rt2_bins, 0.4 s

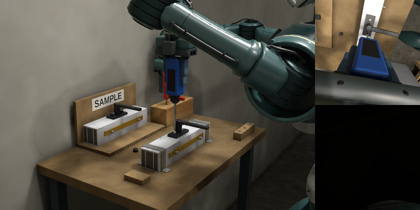R 619 -282 100, 9 -1 -100, -8 -100 1, 28. L 394 56 233, 0 0 -100, -100 8 0, 42. Base. Camera -127 1052 497, 48 -83 -29, -86 -50 0

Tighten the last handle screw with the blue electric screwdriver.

0 128 128 128 128 128 128 190 128 128 119 128 128 128 181 128 128 128
